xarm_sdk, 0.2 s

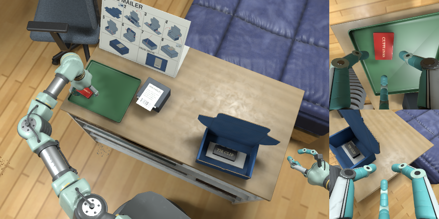R 653 -247 923, 28 67 -69, 67 -65 -36, 40, tips 0 -28 147, 24 14 147, -24 14 147. L 402 647 800, 0 -1 -100, 83 55 0, 75, tips 0 45 146, 39 -23 146, -40 -23 147. Base. Camera 186 29 2052, 27 21 -94, 61 -79 0
right.set_servo_cartesian([653.2, -247.2, 923.4, -152.5, -39.0, 27.9])
right.set_gripper_position(238)
right.move_thumb(0.0, -28.2, 146.7)
right.move_index(24.0, 13.8, 146.9)
right.move_middle(-24.1, 13.9, 146.6)
left.set_servo_cartesian([402.0, 646.7, 800.0, -179.8, 0.5, 123.7])
left.set_gripper_position(449)
left.move_thumb(0.0, 45.3, 146.4)
left.move_index(39.2, -22.9, 146.1)
left.move_middle(-39.7, -22.9, 146.9)
base.move(0.0, 0.0, 0.0)

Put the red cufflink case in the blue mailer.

right.set_servo_cartesian([653.2, -247.1, 923.4, -152.4, -39.0, 27.8])
right.set_gripper_position(236)
right.move_thumb(0.0, -28.3, 146.7)
right.move_index(23.7, 13.5, 146.8)
right.move_middle(-23.7, 13.5, 146.6)
left.set_servo_cartesian([401.0, 667.9, 793.5, -180.1, -0.2, 123.1])
left.set_gripper_position(450)
left.move_thumb(0.0, 44.7, 146.6)
left.move_index(39.5, -23.2, 146.1)
left.move_middle(-39.2, -22.5, 146.5)
base.move(0.1, 0.0, 0.0)
